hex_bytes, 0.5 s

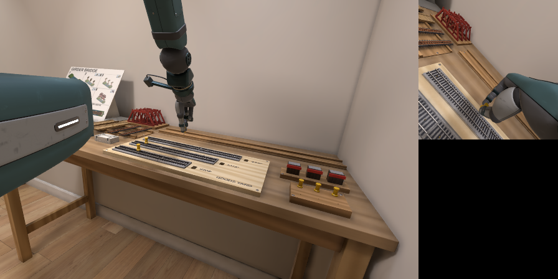R -74 148 641, 0 100 0, 27 0 96, 0, tips 15 37 124, 16 55 125, 7 45 63. Base. Camera 226, 2 27 96, 100 -8 0

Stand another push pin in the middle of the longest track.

95280793A7FE809765FFF800800800800800800800800800800800800
